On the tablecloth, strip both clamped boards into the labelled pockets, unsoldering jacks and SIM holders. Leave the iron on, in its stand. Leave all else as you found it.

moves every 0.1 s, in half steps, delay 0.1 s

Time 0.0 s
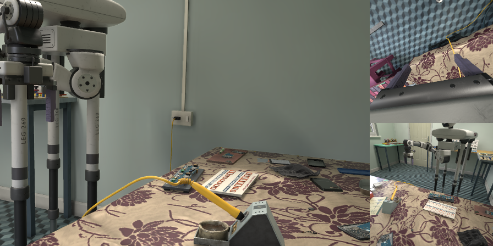C506 R413524444501600500560500580110e342480499

hold
B500498500
B500491500
B500483500
B500474500
B500468500
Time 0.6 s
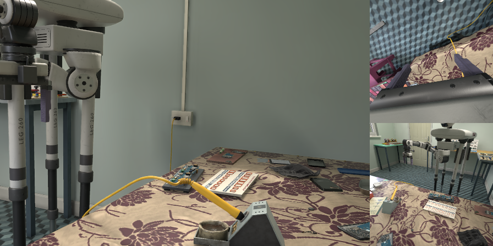C506 R410524440501600500560500580110e340480497

B500464501
B500462501
B500462500
B500465500
B500470500
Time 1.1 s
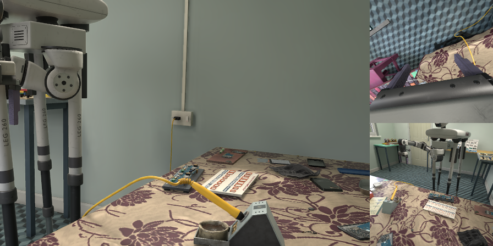C506 R398524425501600500560500580110e329480482

B500476500
B500484500
hold
hold
hold
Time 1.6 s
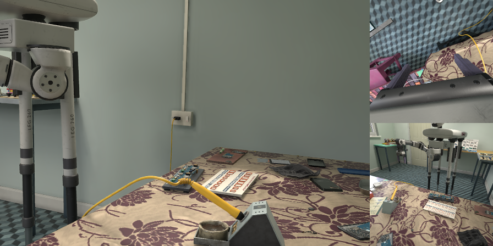C506 R393524417501600500560499580110e322480473

hold
hold
hold
R505500506500498500500
R514502515500494500500
R530504532500484500500
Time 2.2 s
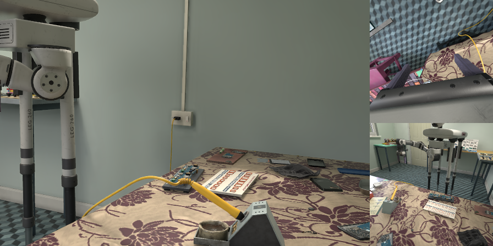C506 R394524419501600500559500581110e322480473

R547506548500476500500
R562508565500470500500e512496485
R572510576500466500460e518494478
R578510582500462500460e527494469
R578510582502460499460e534498460
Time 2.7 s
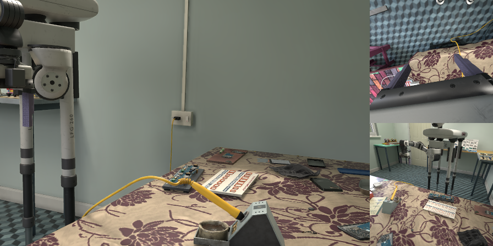C506 R409526434500600500537500593110e325480470

R578510582502462499500e542498454
R578510582502462499500e551494450
R578510582500462500460e560488447
R578510582500462500460e570484444
R578510582502462499460e583486442
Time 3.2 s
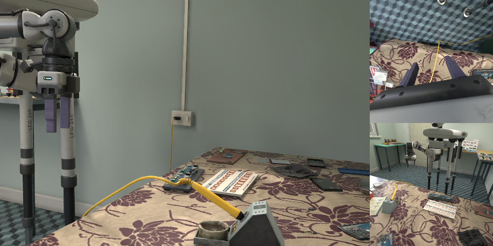C506 R429528455500600500502500600060e337478457

R578510582502462499464e594484443
R579510581502462499500e607484446
R579510581502462499500e617482452
R578510582502462499500e623482460
R578510582499462498500e629484468
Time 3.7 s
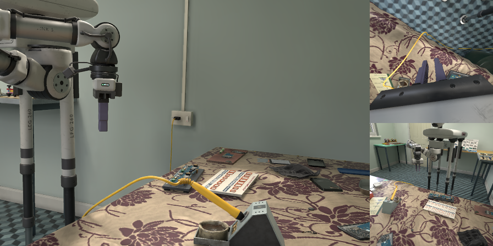C506 R450531477500600501468499595017e363473442

R578510582499462498500e635486478
R578510582502462499500e641510482
R578508579502462499500e647530488
R578510582500462500500
R578510582499462498500
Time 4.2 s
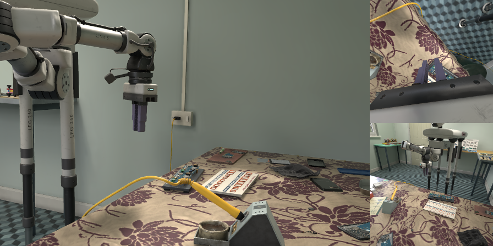C506 R470533498500600501438499578017e400473436

R578510582499462498500
R579510581502462499500e622504541
R578514582502462499500e615506549
R577518580502462499500e609512555
R577522580499462498500e603518557
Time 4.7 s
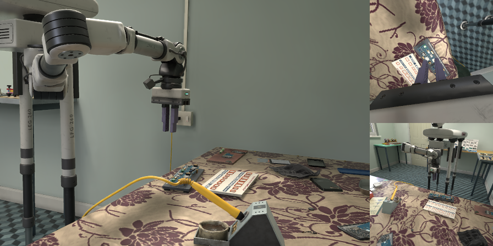C506 R491537520500600500415499552017e434475445

R575532576499464498500e596526561
R568544571502466499500e582530559
R550550551502476499500
R532548531501484497500
R515534512
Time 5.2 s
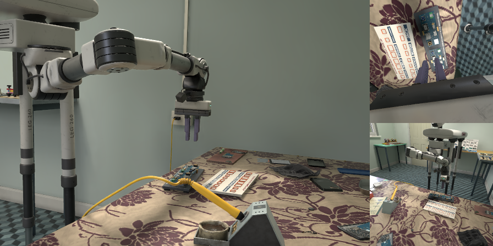C506 R507547537499600500404499526017e458482459

R505520504
R501508502500500500500
hold
hold
R501500497
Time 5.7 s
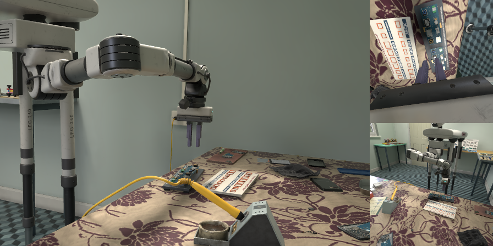C506 R508551538500600500403500524017e460485461

hold
R500508500
R497520504
R494544505
R492566506501500502500e508526503
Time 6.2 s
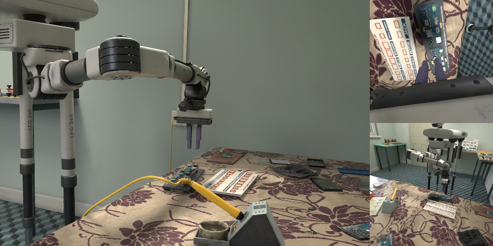C506 R508554539500600500403500524017e460486461

R495574507
R496568506
R497546504
R498526501
hold
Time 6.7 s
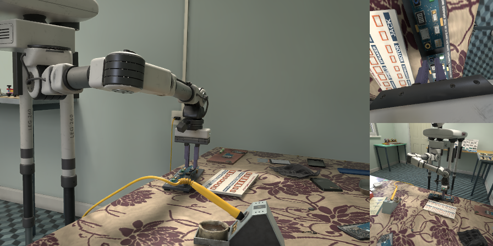C506 R507569540499600501403499524017e462494462

hold
hold
R500506500
R500514500
R500514500
R500510500
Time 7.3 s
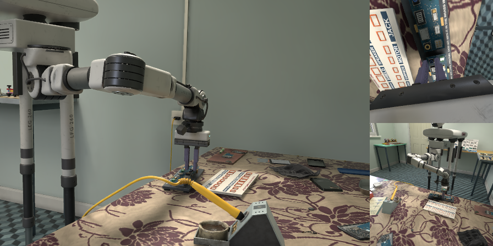C506 R507571540499600501403499524017e463495462

hold
hold
R500500500500500500493
hold
R500500500500500500493
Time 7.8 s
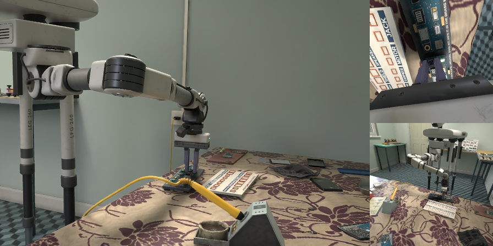C506 R507573540499600501403499524017e463496462

R500500500500500500494
R500500500500500500496
hold
R500500500500500500497
R500500500500500500497
R500500500500500500497
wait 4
R500492500
R503482496
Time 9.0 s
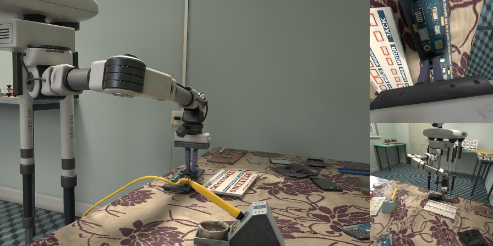C506 R507573540499600501403499524009e463496462

R518474482500504500500e492480493
R536476466500506500500e492484493
R558484446500508500500e490496489
R570494431500510500500e489502488
R575502423499510498500e490504489
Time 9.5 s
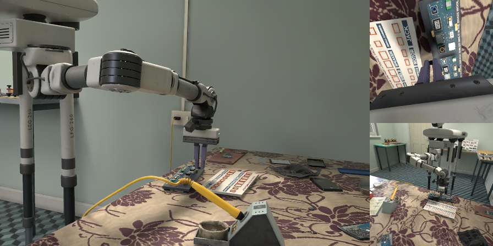C506 R516568531499600501404499529009e461494460

R578502424499510498500e499506498
R579504426499510498500e504510503
R574508429499510498500e508512507
R559520443499508498500e505514506
R542524459499506498500
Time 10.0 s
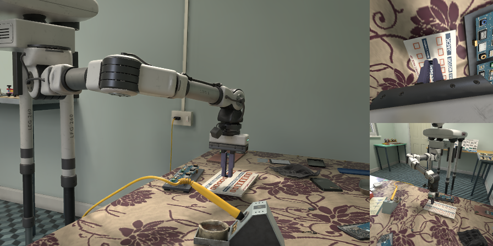C506 R535569512500600501407499537009e461496460

R523522479499504498500
R510514493
R502508499
hold
hold
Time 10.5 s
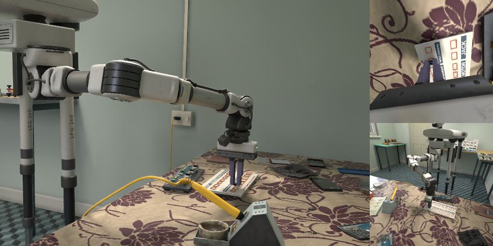C506 R540573508500600501408500539009e462499461

hold
R501506502
R502510504499500498500
R501512502
R500508500499500498510
R500504500500500500508
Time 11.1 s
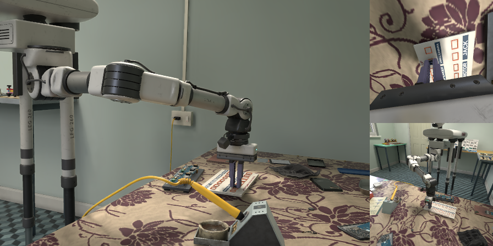C506 R540575508501600500408501539009e462500461

hold
R500500500
hold
hold
hold
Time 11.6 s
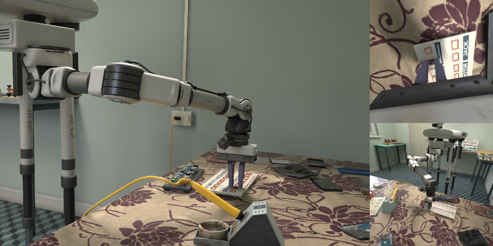C506 R540576508501600500408501539017e462500461

hold
hold
hold
hold
R500492500
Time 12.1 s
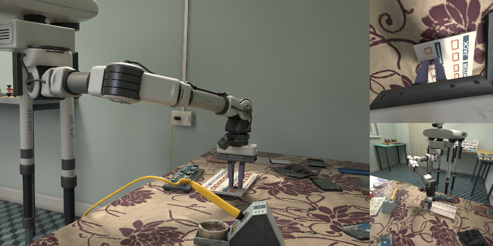C506 R540576508501600500408501539017e462500461

R497484504500500500496
R487472514500498500500
R472466530500496500500
R452472551501494502500e492478493
R435486567501492502500e496480497
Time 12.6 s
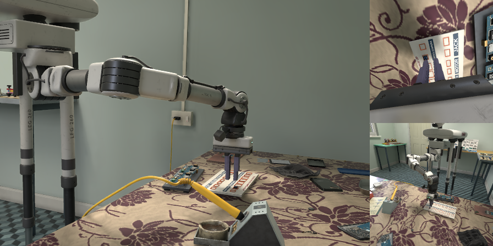C506 R536569513502600500407501538013e462498460

R428496575501492502500e496486497
R426500576501492502500e501494502
R427498577501492502500e506492508
R427496577501492502500e512494514
R429498577501492502500e516496519
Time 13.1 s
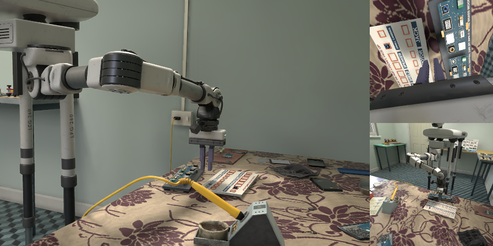C506 R517568532500600501405500531013e461494461

R432500573501492502500e517498520
R443506560501492502500e518502522
R457510544501494502500e514502518
R477512525e510506511
R489510510e505508504
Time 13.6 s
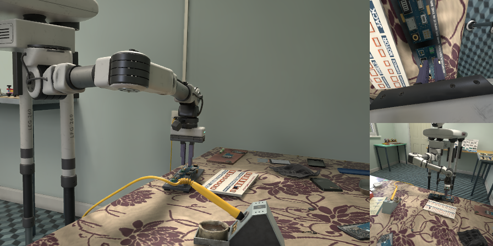C506 R502569548500600501403499525013e465493465

Re501502502
R500504500
hold
hold
R500504500
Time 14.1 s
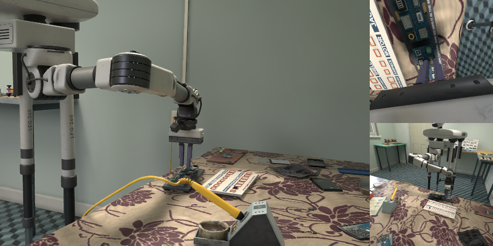C506 R502570548499600501403499525013e466494466

R500510500499500503500
R500512500
R500508500
R500504500
hold
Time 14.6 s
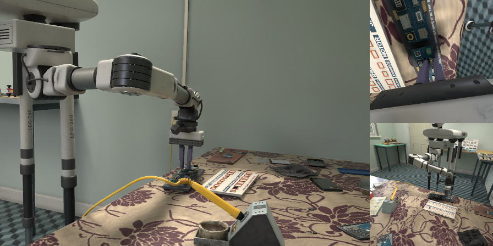C506 R502572548498600501403498525013e466495466

R500502500500500500495
hold
R500500500500500500495
hold
hold
R500500500500500500497
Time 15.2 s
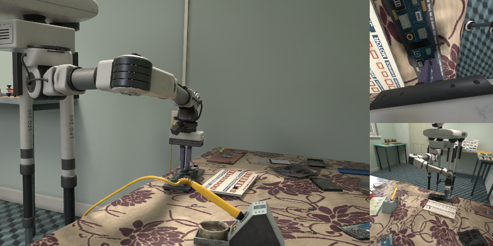C506 R502573549498600501403498525007e466495466

hold
hold
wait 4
R500490500
R504482498
R524472486500502500500
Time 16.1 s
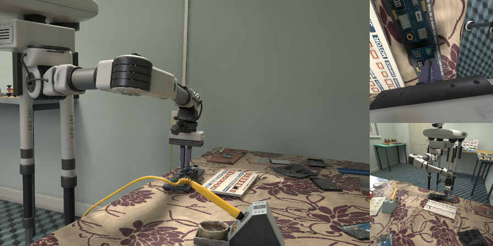C506 R502572549498600501403498525006e466495466

R547476469499506498500
R570486453501510497500e494494492
R585496446501512497500e495496494
R593504439500514496500e499506498
R590510443498514496500e505512504
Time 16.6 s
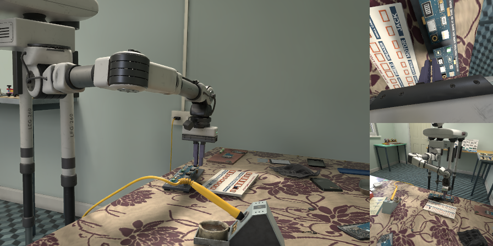C506 R515567540499600501405499531006e465493465

R575516453498512496500e509516509
R553528467499508498500e505518506
R528526481
R510516493
R502506499499500498500
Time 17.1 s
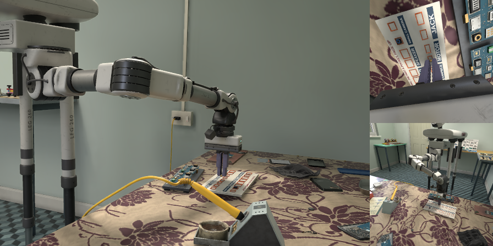C506 R532573529500600501408500539006e467498466

R500504500
hold
hold
R498506501
R498512501
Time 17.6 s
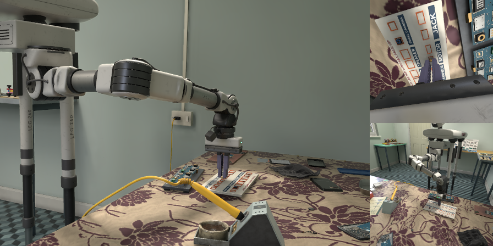C506 R532573529501600500408501539006e467498466

R500512500
R500510500501500502515
hold
hold
hold
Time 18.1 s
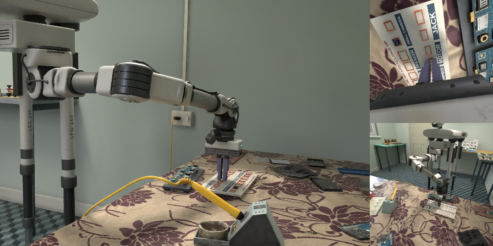C506 R532576529501600501408500539006e467500467

hold
hold
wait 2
R500492500
R498484501
R488472508500498500500
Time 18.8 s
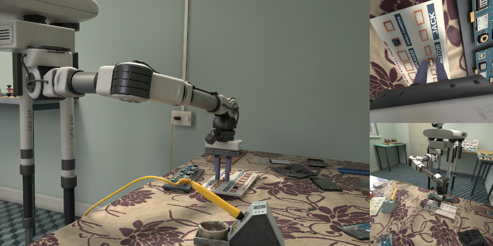C506 R532575529500600501408500539021e467500466

R474466520500496500500
R451470536500492500500e496474497
R431482551501488502500e496478497
R422490558500484504500e502488504
R425498556500484504500e502492504
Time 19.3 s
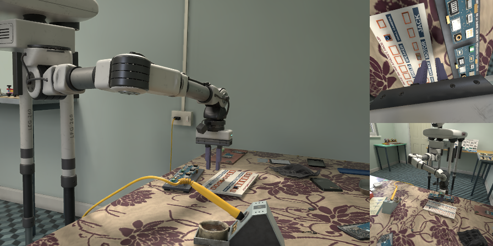C506 R522568536500600501406500534021e466495465

R439502544501488502500
R456508532501492502500
R476510519
R489512510
hold
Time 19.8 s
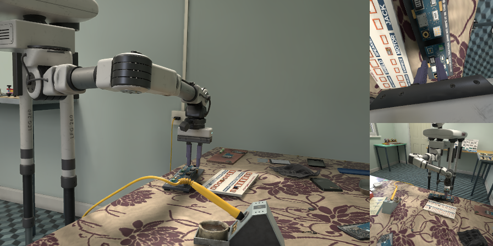C506 R508569546498600501403498525021e467494467

hold
hold
hold
R499506498
R499512498
R500512500
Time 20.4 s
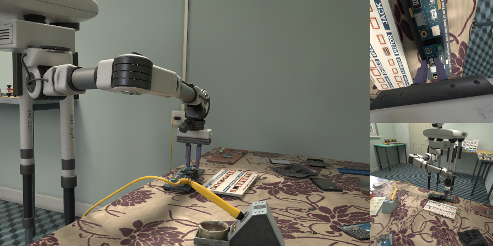C506 R508570546498600501403498525021e467495467

R500508500
R500504500
hold
R500500500500498500492
R500500500
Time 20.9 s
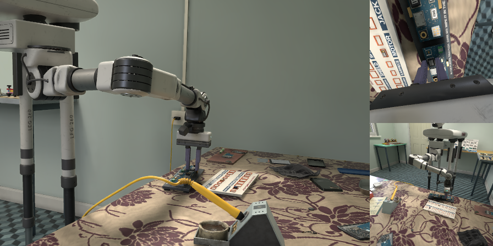C506 R508572546498600501403498525021e467496467

hold
R500500500500502500493
hold
R500500500500500500494
hold
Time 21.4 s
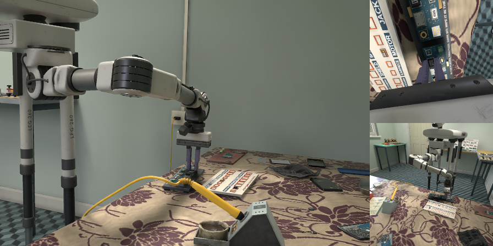C506 R508572546498600501403498524014e467496467

hold
R500492500
R504484498
R520476487499502498500
R541476475499506498500e495482496
R565484460500508500500e495488496
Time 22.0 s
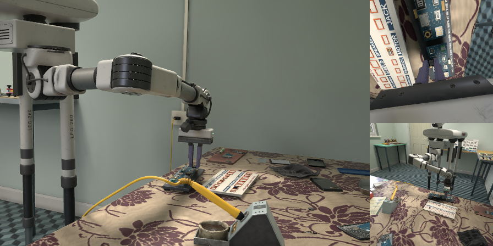C506 R511569545499600501403499525014e466495467

R582494449499510498500e500500500
R590502443499510498500e505510504
R590502443499510498500e510512511
R588504444499510498500e513510516
R585510448500510496500e514512518
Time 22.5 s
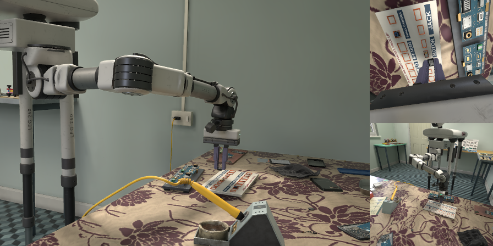C506 R532568531499600501406499534014e467495468

R569518458500508496500
R548524471499506498500
R525522487
R511516495
hold
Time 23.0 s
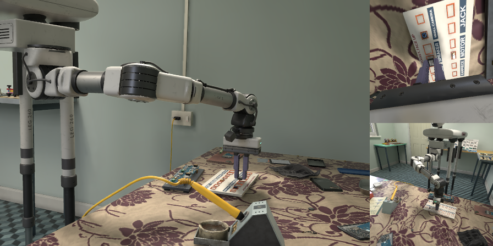C506 R546573523500600501408500539014e471500472

hold
R498500501
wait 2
R500506500
R501510502
R499512503
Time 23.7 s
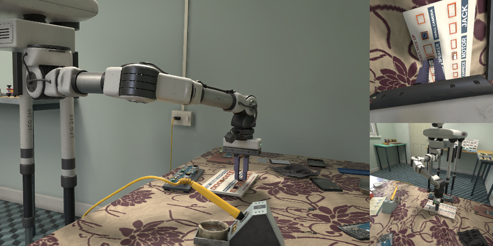C506 R546574523501600501408500539014e471501472

R498508501499502498510
R500504500499502498508
R502502499500500500500
hold
R500500500
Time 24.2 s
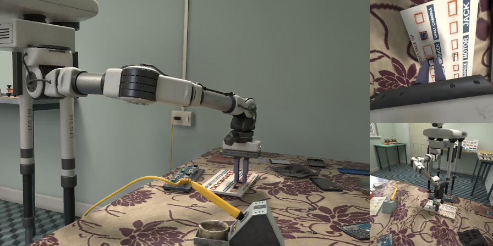C506 R546575523501600500408501539014e471502472

hold
hold
hold
R500492500
R496484502500500500492
R485472510
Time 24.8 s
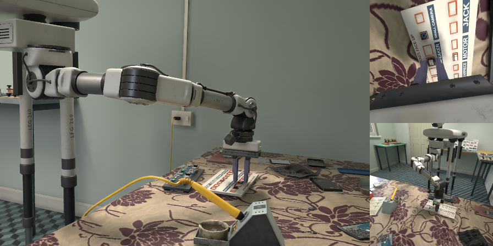C506 R546574523501600500408501539015e471501472

R471466522500496500500e493474490
R448474538501494502500e488470486
R428486552501492502500
R419496561501492502500
R417496562501492502500e495490494
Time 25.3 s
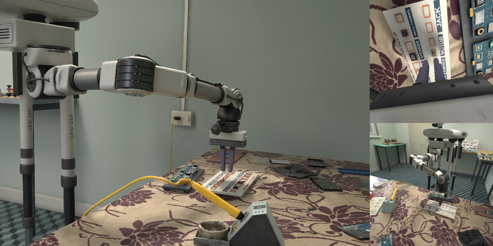C506 R533569532501600501406500535014e469496469

R416496561501492502500e496486497
R418496560501490502500
R421498560501490502500
R423500560499492503500e509494513
R435506549499494503500
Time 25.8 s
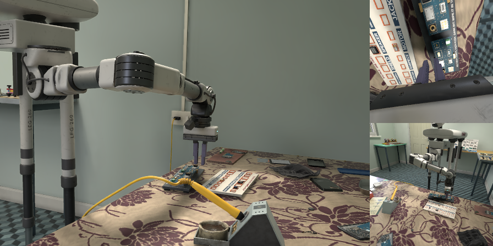C506 R512568548500600501404500527014e468494468

R455510534501496502500
R474512520
R488510508501498502500
hold
hold
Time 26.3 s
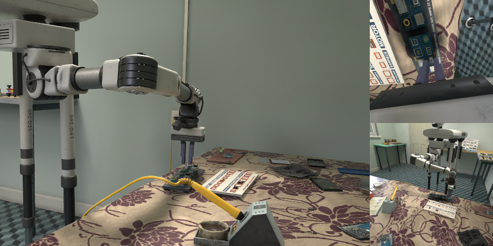C506 R503570555499600501403498524014e470495471

hold
R500508500
R500514500
R500514500501500502500
R500508500
R500504500
